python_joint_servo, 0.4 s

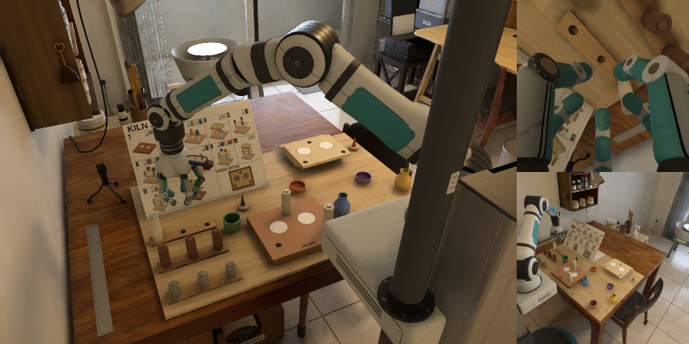R joints -42 49 74 0 57 -43, 549 435 167, 0 -1 -100, 9 100 -1, 46, tips 0 -31 146, 29 -10 147, 18 25 147, -18 25 146, -29 -9 147. Torso joints 740. Base. Camera -374 554 860, 77 -29 -57, -38 -93 -4
arm.servo_j([-0.727, 0.861, 1.286, -0.006, 1.001, -0.746])
arm.gripper.move(0.046)
arm.move_thumb(0.000, -0.031, 0.146)
arm.move_index(0.029, -0.010, 0.147)
arm.move_middle(0.018, 0.025, 0.147)
arm.move_ring(-0.018, 0.025, 0.146)
arm.move_little(-0.029, -0.009, 0.147)
torso.move(0.740)
base.move(0.000, 0.000, 0.000)

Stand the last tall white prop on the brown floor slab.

arm.servo_j([-0.795, 1.085, 0.882, -0.002, 1.174, -0.682])
arm.gripper.move(0.045)
arm.move_index(0.029, -0.010, 0.146)
arm.move_middle(0.018, 0.024, 0.146)
arm.move_ring(-0.018, 0.025, 0.147)
arm.move_little(-0.029, -0.009, 0.146)
